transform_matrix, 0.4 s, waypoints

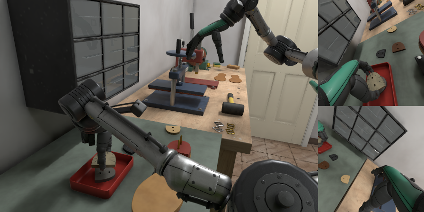R 463 -229 275, 0 0 -100, 100 0 0, 96, tips 15 -12 123, 21 106 124, 4 106 125, -13 107 122, -28 104 102. L 637 173 65, 0 -2 -100, -45 89 -2, 51, tips 15 -13 124, 24 -79 125, 6 -78 125, -10 -42 56, -22 -42 51. Base. Camera 356 589 400, 29 -88 -36, -94 -33 5
right matrix: 0.000 1.000 -0.001 0.463 1.000 0.000 0.000 -0.229 0.000 -0.001 -1.000 0.275; gripper: 0.096; thumb: 0.015 -0.012 0.123; index: 0.021 0.106 0.124; middle: 0.004 0.106 0.125; ring: -0.013 0.107 0.122; little: -0.028 0.104 0.102
left matrix: -0.894 -0.449 -0.002 0.637 -0.449 0.894 -0.019 0.173 0.010 -0.017 -1.000 0.065; gripper: 0.051; thumb: 0.015 -0.013 0.124; index: 0.024 -0.079 0.125; middle: 0.006 -0.078 0.125; ring: -0.010 -0.042 0.056; little: -0.022 -0.042 0.051
base: 0.000 0.000 0.000

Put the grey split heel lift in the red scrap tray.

right matrix: 0.000 1.000 0.000 0.463 1.000 0.000 0.000 -0.229 0.000 0.000 -1.000 0.275
left matrix: -0.892 -0.451 0.001 0.637 -0.451 0.892 -0.013 0.173 0.005 -0.012 -1.000 0.063; gripper: 0.036; thumb: 0.016 -0.030 0.122; index: 0.023 -0.069 0.124; middle: 0.006 -0.069 0.123; little: -0.021 -0.041 0.052
